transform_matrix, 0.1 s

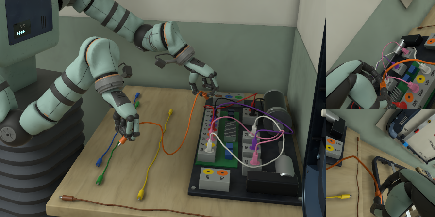R 464 -177 998, -4 -3 -100, 88 -48 -2, 3, tips 15 27 91, 16 47 93, 5 38 53. L 544 149 997, 15 5 -99, -99 -4 -15, 3, tips 15 -27 90, 17 -47 92, 5 -37 53. Base. Camera 918 -997 1484, -37 84 -40, 91 41 1
right matrix: 0.479 0.877 -0.040 0.464 0.877 -0.480 -0.026 -0.177 -0.042 -0.022 -0.999 0.998; gripper: 0.003; thumb: 0.015 0.027 0.091; index: 0.016 0.047 0.093; middle: 0.005 0.038 0.053
left matrix: 0.050 -0.988 0.149 0.544 -0.998 -0.043 0.052 0.149 -0.045 -0.151 -0.987 0.997; gripper: 0.003; thumb: 0.015 -0.027 0.090; index: 0.017 -0.047 0.092; middle: 0.005 -0.037 0.053
base: 0.000 0.000 0.000

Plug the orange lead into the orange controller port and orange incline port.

right matrix: 0.479 0.877 -0.039 0.465 0.877 -0.480 -0.028 -0.176 -0.043 -0.021 -0.999 0.998; gripper: 0.000; thumb: 0.017 0.047 0.079; index: 0.020 0.029 0.078
left matrix: 0.050 -0.988 0.148 0.545 -0.998 -0.043 0.051 0.150 -0.044 -0.150 -0.988 0.996; gripper: 0.000; thumb: 0.018 -0.035 0.087; index: 0.017 -0.039 0.087; middle: 0.005 -0.038 0.053
